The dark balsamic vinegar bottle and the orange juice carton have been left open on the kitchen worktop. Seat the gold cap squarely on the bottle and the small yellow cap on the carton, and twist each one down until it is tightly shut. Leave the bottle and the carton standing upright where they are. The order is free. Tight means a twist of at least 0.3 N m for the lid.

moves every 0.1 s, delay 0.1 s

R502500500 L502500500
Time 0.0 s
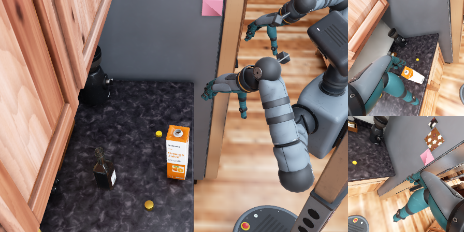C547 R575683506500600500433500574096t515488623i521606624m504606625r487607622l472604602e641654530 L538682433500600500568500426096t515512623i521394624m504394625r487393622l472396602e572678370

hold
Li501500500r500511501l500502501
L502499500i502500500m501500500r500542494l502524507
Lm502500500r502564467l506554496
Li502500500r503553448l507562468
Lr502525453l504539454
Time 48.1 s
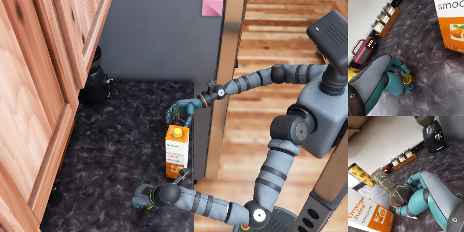C547 R501757482459534416410500544055t515505625i520575626m504575625r487575621l472571609e607734529 L478777406500600500580500440028t515476625i524433626m506433626r490460566l479461560e560738377

L501498500r500500497
L501496500t501488497i499506498m499507498r500500497l501499497
L502490500r500500497
L503481500500501500500m500507498e495497500
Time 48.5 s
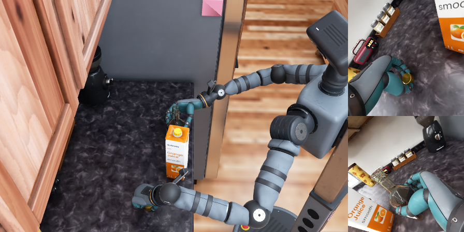C547 R501757482459534416410500544055t515505625i520575626m504575625r487575621l472571609e607734529 L477777406500600500580500440026t515474624i523434626m506433625r490460563l479461556e559738376

L503471501r500500497l500500498e492494500
L503462502e490488499
Rt502539493m500489498r501495499 L504455502500501500500e489485499
L506450504r500499498l500499498e487484500
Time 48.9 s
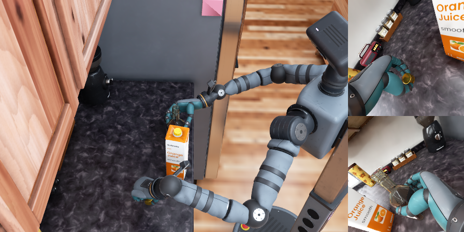C547 R501757482459534416410500544055t515505625i520575626m504575625r487575621l472571609e607734529 L478765406500600500580500440025t515474624i524434625m506434625r490460559l479460554e558735376

L509449507500501500500e486483501
L511449509500502499500e485482502
L513451513500502499500r500499499l500499499e483481504
L515453518500502500500
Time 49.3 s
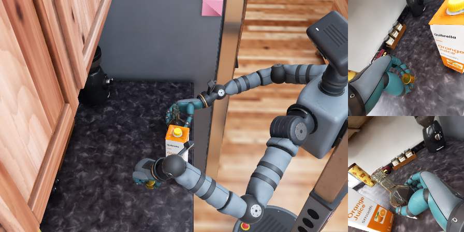C547 R501757482459534416410500544055t515505624i520575626m503575626r488575621l472571609e607734529 L481742409500600500579500438025t515474624i524434625m506434625r490459557l478459552e552728376

L517456523
L519460529500502500500r499499499
L520466534
L520471538500502499500
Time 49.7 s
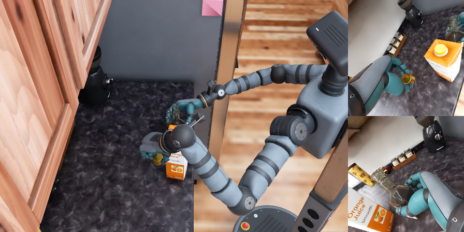C547 R501757482459534416410500544055t515505624i520575626m503575626r488575621l472571609e607734529 L488723419499600500577501436025t515474624i524434625m506434625r490458557l478458551e546720378

L520475542500502499500
L519480544500502500500
L517485547501502500500
L515489549501502500500
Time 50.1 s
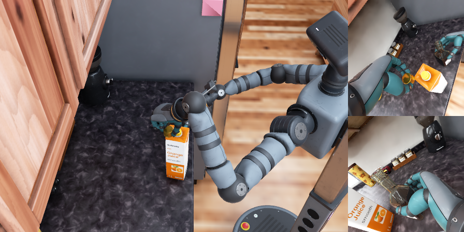C547 R501757482459534416410500544055t515505624i520575626m503575626r488575621l472571609e607734529 L496712438500600499575500434025t515474624i524434625m506434625r490458556l478458551e539709382

L513493550500502500500
L511497550
L508504549501502500500e489476522
L505512548e491480521
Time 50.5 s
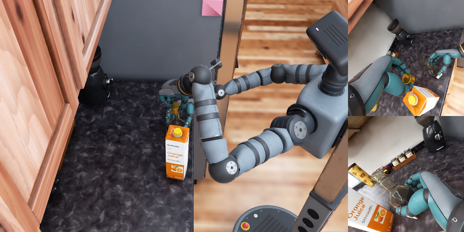C547 R501757482459534416410500544055t515505624i520575626m503575626r488575621l472571609e607734529 L501709460500600499573499432025t515474624i524434625m506434625r490458556l478458551e533698391

L502520539501502500500e492489518
L499529526501502500500e494500511
L499531514e497507502
L500526505501501501500e499508498
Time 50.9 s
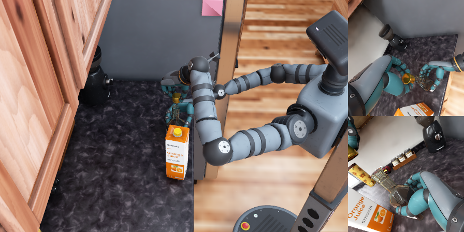C547 R500757482459534415410500544055t515505624i520575626m503575626r488575621l472571609e607734529 L502718478501600499571499430025t515474624i524434625m506434625r490458556l478458551e529692399

L500516501
L501506500
hold
hold
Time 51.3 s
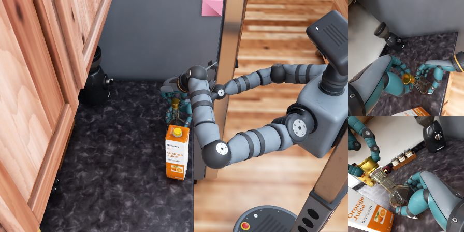C547 R500757482459534416410500544055t515505624i520575626m503575626r488575621l472571609e607734529 L501725480500600500571500429025t515474624i524434625m506434625r490458556l478458551e529695398

hold
L501501498
L500503498
L500504499
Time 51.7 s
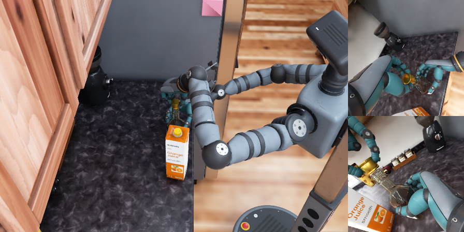C547 R501757482459534416410500544055t515505624i520575626m503575626r488575621l472571609e607734528 L501726479500600500571500429025t515474624i524434625m506434625r490458556l478458551e529695398

L501504500
L502505500
L502505500
L502505499
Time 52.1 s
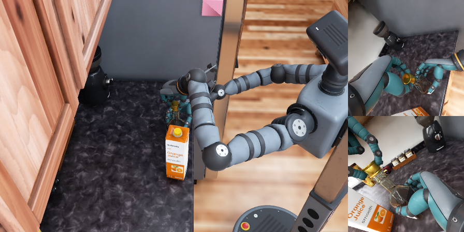C547 R501757482459534416410500544055t515505624i520575626m503575626r488575621l472571609e607734528 L500728479500600500571500429025t515474624i524434625m506434625r490458556l478458551e529696397

L502507499
L502509500
L501505500
hold
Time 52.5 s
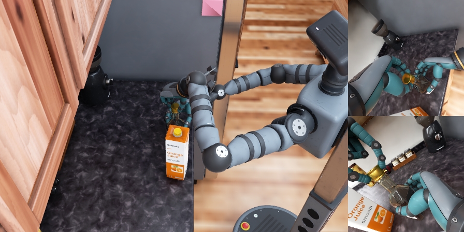C547 R500757482459534416410500544055t515505624i520575626m503575626r488575621l472571609e607734528 L501731479500600500571500429025t515474624i524434625m506434626r490458556l478458551e529697397

L502501499
hold
hold
L501501500500512500500t500486497i499507499m500507497r500499500
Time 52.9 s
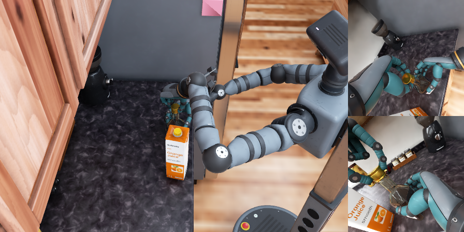C547 R500757482459534416410500544055t515505624i520575626m503576626r488575621l472571609e607734528 L501731479500600500571500429025t516474624i524434625m506434625r490458556l478458551e530697396

L501501500500525500500t500484496m500508497
L501501499500534500500i499508498
L501501499499541500500
L501500499500544500500
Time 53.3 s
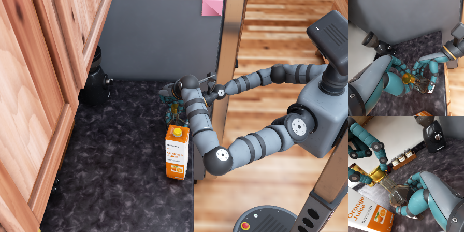C547 R500757482459534416410500544055t515505624i520575626m503576626r488575621l472571609e607734528 L501731479500600500544500410025t516474624i524434625m506435625r490457556l478458551e530699395

L502500500500546500500
L502500500500546500500e489489527
L502500500500546500500
L501500500500546500500
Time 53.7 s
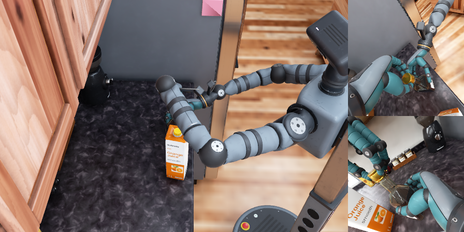C547 R500757482459534416410500544055t515505624i520575626m503576626r488575621l472571609e607734528 L501731479500600499477500403025t516474624i524435625m506435625r490457556l478458551e527696402

Rt500539493m501488497r500496500 L502500500500546500500
L502500500500546500500
L502500500500545500500e496493553
L502500500500535500500
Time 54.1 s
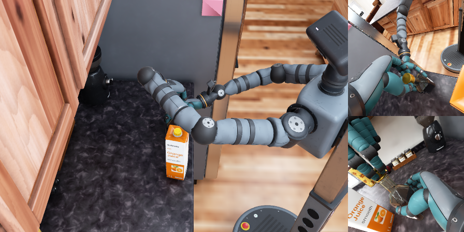C547 R500757482459534416410500544055t515505624i520575626m504576626r488576622l472571609e607734529 L500731479500600500419500441025t516474624i524434625m506435625r490457556l478458551e522694421

L502499499500524501500
L502500499500518501500e502495525
L502500499500511501500
hold
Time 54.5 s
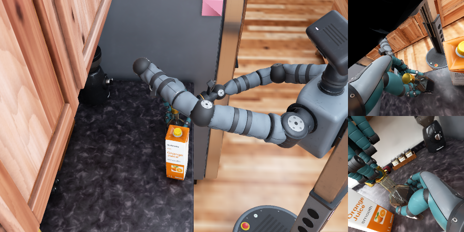C547 R500757482459534416410500544055t515505624i520575626m504576626r488576622l472571609e607734529 L501732479501600501402501480025t516474624i524435625m506434625r490457556l478458551e522691434

hold
L502499499499500500500t499487497i499506499m500506498
Lt500495499i499502499m500502499
L503500500t500501500i500499500m500499500
